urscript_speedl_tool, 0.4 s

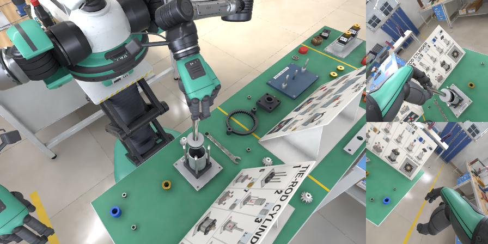R -372 521 127, -1 100 2, 71 2 -70, 66, tips 14 6 124, 24 87 125, 6 87 125, -10 40 66, -22 39 60. L -3 426 349, 0 100 0, -44 0 90, 7, tips 15 -35 124, 24 -57 125, 6 -56 125, -10 -43 56, -22 -41 51. Base. Camera 733, -6 80 60, 100 8 0

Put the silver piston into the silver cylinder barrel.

speedl(in_tool([0.000, 0.000, 0.000, 0.00, 0.00, 0.00]), a=5) # right
rq_move(79) # right
set_thumb([0.000, 0.000, 0.000]) # right
set_index([0.000, 0.000, 0.000]) # right
set_middle([0.000, 0.000, 0.000]) # right
set_ring([0.000, 0.000, 0.000]) # right
set_little([0.000, 0.000, 0.000]) # right
speedl(in_tool([0.000, -0.007, 0.048, 0.00, 0.00, 0.00]), a=5) # left
rq_move(255) # left
set_thumb([0.000, 0.000, 0.000]) # left
set_index([0.000, 0.000, 0.000]) # left
set_middle([0.000, 0.000, 0.000]) # left
set_ring([0.000, 0.000, 0.000]) # left
set_little([0.000, 0.000, 0.000]) # left
set_base([0.000, 0.000, 0.000])
